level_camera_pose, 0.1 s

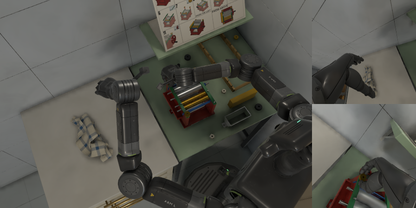R 21 1181 657, -1 100 0, -44 -1 90, 22, tips 14 29 123, 25 62 125, 6 70 126, -11 42 56, -22 42 51. L -183 942 467, 0 100 0, 75 0 -67, 96, tips 15 12 123, 21 -106 124, 4 -106 125, -13 -107 122, -28 -104 102. Base. Camera 1329, -3 91 42, 100 3 0
R505795414499600500456499590022t500500500i500500500m500500500r500500500l500500500 L454735367500600500575500433096t500500500i500500500m500500500r500500500l500500500 B500500500

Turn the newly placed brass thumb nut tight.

R506796414500600500456500590034t500493500i499509500m500501500r501498504l501498504
